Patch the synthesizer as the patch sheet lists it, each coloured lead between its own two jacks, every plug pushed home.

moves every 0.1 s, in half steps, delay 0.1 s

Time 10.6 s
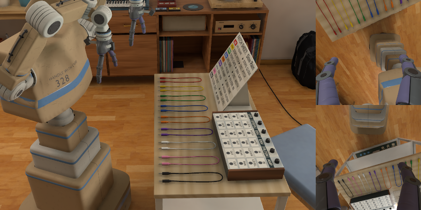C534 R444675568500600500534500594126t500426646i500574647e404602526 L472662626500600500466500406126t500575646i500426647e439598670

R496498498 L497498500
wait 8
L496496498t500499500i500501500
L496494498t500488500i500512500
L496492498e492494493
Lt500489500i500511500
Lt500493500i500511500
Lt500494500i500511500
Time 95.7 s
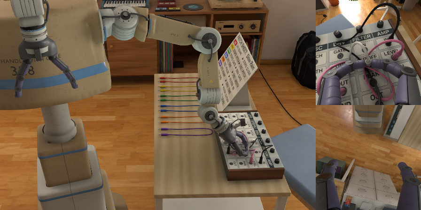C534 R422623452500600500596500529126t500426646i500574647e368555458 L584733510571569488482502402013t500516630i500486630e538628539

Lt500501500i500495501
Lt500499500
Li500498501
L498494504t500499500
Li500500501
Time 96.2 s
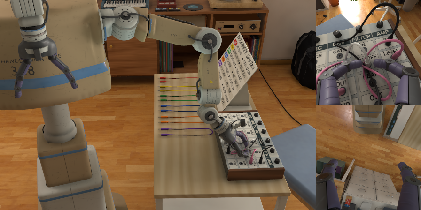C534 R422623452500600500596500529126t500426646i500574647e367555457 L584733510571569488482502402020t500517630i500481631e538628539

hold
Li500501500
Li500501500
Li500501500
L498486501t500513501i500487500
L498468501500500503500t500516502i500480501
L498450501501500504500t500514501i500479500
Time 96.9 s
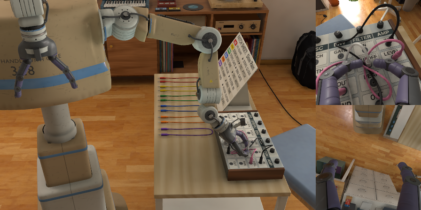C534 R422623452500600500596500529126t500426646i500574647e367555457 L584731510571569488482502402029t500523631i500477631e538625541

L500436503501500507500i500483500
L497432505501500507500
L489432506500500510500i500500501
L471440515501498517500i500506500
L443452531503496526500i500508500
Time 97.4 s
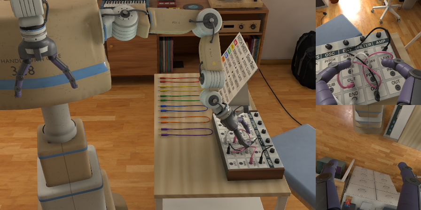C534 R422623452500600500596500529126t500426646i500574647e367555457 L583715511566575489483501402057t500533632i500460632e538613555

L418460542503496536500e476466566
L400466552504494543500i500503500e474474567
L393474558503494546500
L391478559503494546500
L391482559503494546500
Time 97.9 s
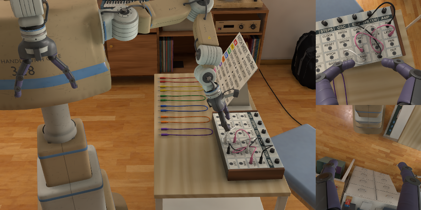C534 R422623452500600500596500529126t500426646i500574647e367555458 L558707524537593493487498401050t500533631i500466632e530604572

L390488557505494547500
L391502556505494547500t500489499i500513499
L393518558504492550500e485498517
L399538553504492553500
L412558547503494552500t500494499i500506499
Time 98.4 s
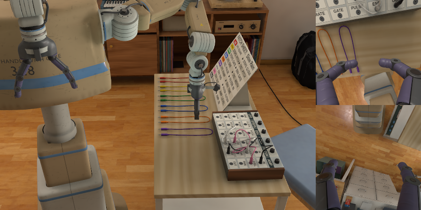C534 R422623452500600500596500529126t500426646i500574647e368556458 L529709539495600497494497400031t500524631i500476631e525601579

L418572545503494552500i500506499
L424576540503494549500t500498500
L430572538505494545500t500498500i500503500e548548413
L444558532503494536500t500497500e543550407
L454542526501496527500t500500499i500503499
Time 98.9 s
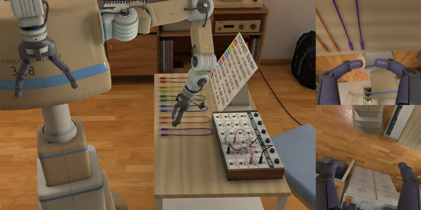C534 R422623452500600500596500529126t500426646i500574647e367556458 L508728550452588499501500400020t500519630i500483630e536612560

L468528518501498520500t500496497i500510496
L480516511t500499499i500503499
L491504505500500503500t500499501i500498501
L497498502
hold
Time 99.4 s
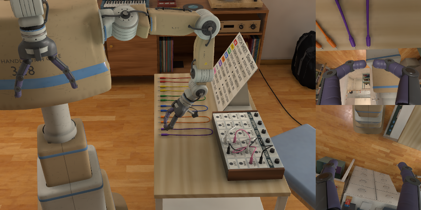C534 R422623452500600500596500529126t500426646i500574647e367555457 L501734553441581499502500400014t500517629i500486630e538618553

hold
hold
hold
L499498498
hold
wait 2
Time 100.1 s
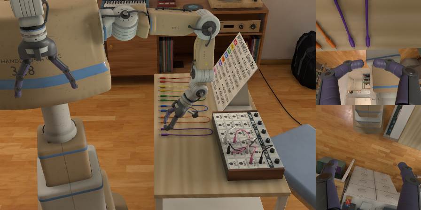C534 R422623452500600500596500529126t500426646i500574647e367555457 L502734553441581499502500400017t500517630i500484630e538619553

L497514500499500506500e499526486
L497534500500500513500
L496548501501500517500
L496550498498500517500
L495538494498500514500
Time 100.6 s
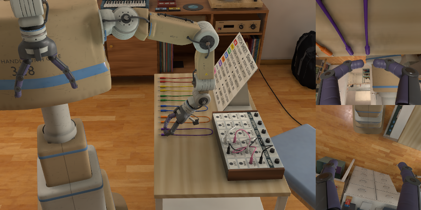C534 R422623452500600500596500529126t500426646i500574647e367556458 L501744552432573499502500400017t500517630i500484630e536633545

L498522488499500508500
L500514487e490522500
L500510490
hold
hold
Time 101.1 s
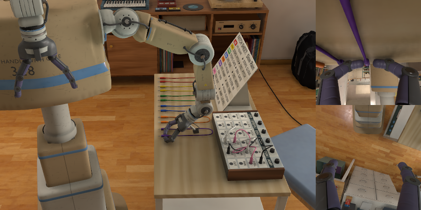C534 R422623452500600500596500529126t500426646i500574647e367556458 L501748550429570499502500400016t500516629i500484630e534639544

hold
Lt500496501i500504501
hold
L499500498i500505500
Lt500497500i500505500
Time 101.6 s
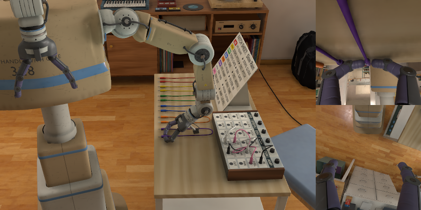C534 R422623452500600500596500529126t500426646i500574647e368556458 L501748549429570499502500400009t500513630i500487630e534639544

Lt500497500i500505500
Lt500499499i500504498
Lt500492494i500515490
L498500501t500486489i500524482
Lt500483488i500526480
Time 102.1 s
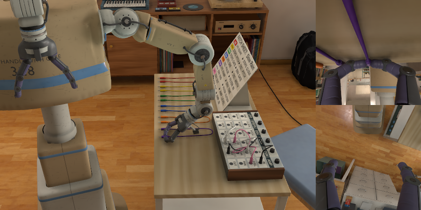C534 R422623452500600500596500529126t500426646i500574647e368556458 L501748549429570498502500400006t500512629i500489629e534639544

Lt500482488i500527480
hold
Li500527479
Lt500482487
L500496503500500497500
L500480503501500489500
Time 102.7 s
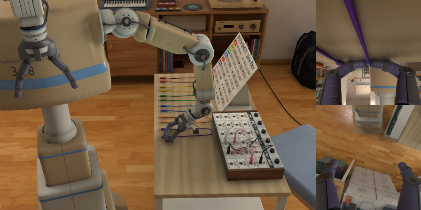C534 R422623452500600500596500529126t500426646i500574647e368556458 L501748549429570498502500400005t500511629i500490630e534639544

L504460499502498480500t500484488i500525481
L522440492501498469500t500487491i500521486
L544428488500500462500t500491494i500516490
L571420479501500456500t500492495i500514492
Re505500503 L588420476502500452500t500490494i500516490e484408564
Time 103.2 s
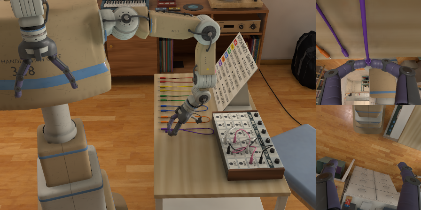C534 R422623452500600500596500529126t500426646i500574647e367556458 L509735547450587499503500400005t500511630i500490630e537614556

L598420472503500449500t500488492i500519487
L600426471503500449500t500486491i500522485
L599436470503500449500t500484489i500524482
L602444470502500448500t500483487i500526479
L597458471502498448500t500482486i500527478
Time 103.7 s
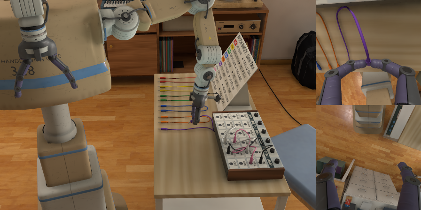C534 R422623452500600500596500529126t500426646i500574647e367555458 L538716539496600501503501400005t500511630i500490630e532598567

L596470472500498446500t500481486i500529477
L597482471502500445500
L593490472503500446500
L591496473500498446500
L591502473500498446500
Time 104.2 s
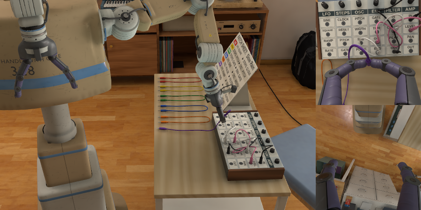C534 R422623452500600500596500529126t500426646i500574647e367555458 L566710531544590502504501400005t500511630i500490631e534602563

L579510477501500453500
L565520482502500460500
L541540487502500473500
L521554494500500484500
L504552499
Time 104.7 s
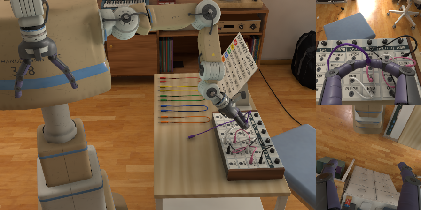C534 R422623452500600500596500529126t500426646i500574647e367555458 L585716526571570504505500400005t500511630i500490631e538616552

L498538501
L496518501t500482487i500527479
Lt500486490i500522484
Lt500489493i500517489
Lt500491494i500515491
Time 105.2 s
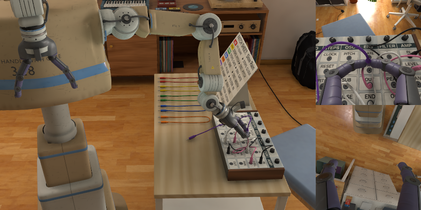C534 R422623452500600500596500529126t500426646i500574647e367555458 L585723526572569503505500400005t500511630i500490631e538620550

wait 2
L493504501
L487514500503500500500
L487520500504500502500
L490522500
L493516501
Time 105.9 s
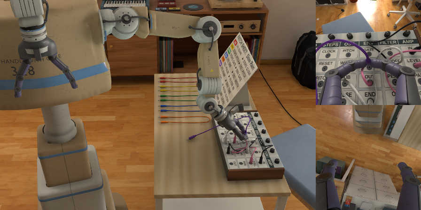C534 R422623452500600500596500529126t500426646i500574647e367555458 L583727526572569505505502400005t500511630i500490631e538623547

L496512501
L498508501
L498506501
L496504501
Lt500488492i500518488
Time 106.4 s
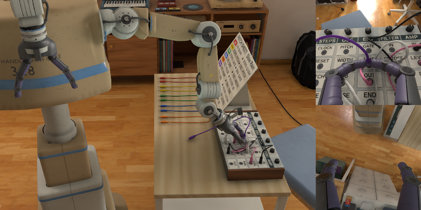C534 R422623452500600500596500529126t500426646i500574647e367555458 L583730526572569505505502400005t500511630i500490631e538626546

L498500501t500486491i500521486
Lt500484489i500524483
Lt500482487i500527479
L497500502t500481486i500528477
L497504502t500480485i500529476
